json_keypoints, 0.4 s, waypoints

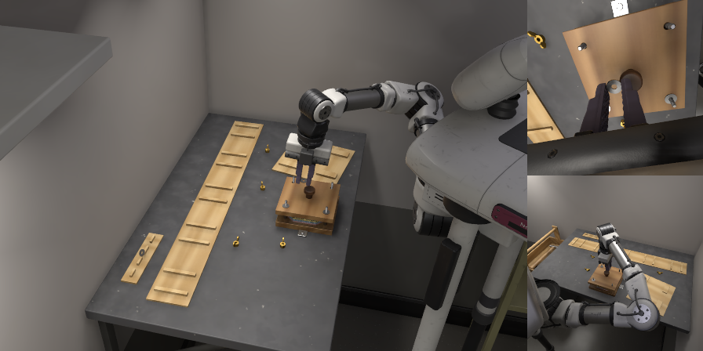R 574 107 110, 7 4 -100, -81 -57 -8, 16. Base. Camera -222 960 987, 60 -53 -60, -66 -75 1
{"arm": {"points": [566.3, 101.9, 229.8, 589.1, 117.3, 111.7, 559.5, 96.5, 108.8]}, "base": [0.0, 0.0, 0.000]}

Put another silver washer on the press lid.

{"arm": {"points": [536.3, 29.3, 230.2, 557.6, 43.5, 111.7, 529.6, 23.7, 109.3]}}
